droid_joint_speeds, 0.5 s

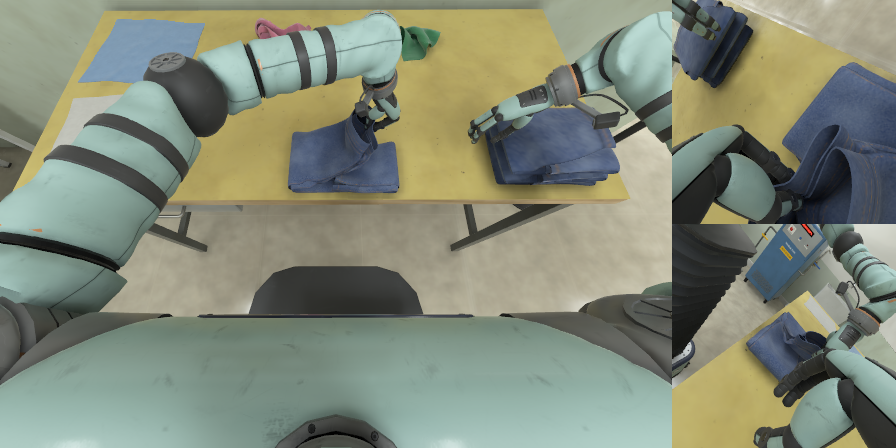R joints 40 75 -29 92 146 -93 -45, 458 -326 925, 0 8 -100, 1 100 8, 32, tips 13 17 104, 18 62 106, 3 62 106. L joints 89 13 -72 64 101 -82 0, 524 -90 881, 14 37 -92, -6 93 37, 0, tips 9 -29 104, 18 -36 103, 4 -40 105. Torso joints 231. Base. Head 0 63. Camera 126 -3 1326, 32 0 -95, 0 -100 0

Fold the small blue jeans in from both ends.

[0.00, 0.00, 0.00, -0.01, 0.01, -0.01, -0.01, 0.60, 0.000, 0.000, 0.000, 0.000, 0.000, 0.000, 0.000, 0.000, 0.000, -0.05, -0.23, -0.02, -0.31, -0.10, 0.12, -0.14, 1.00, 0.000, 0.000, 0.000, 0.000, 0.000, 0.000, 0.000, 0.000, 0.000, 0.000, 0.000, 0.000, 0.000, 0.00, 0.00]
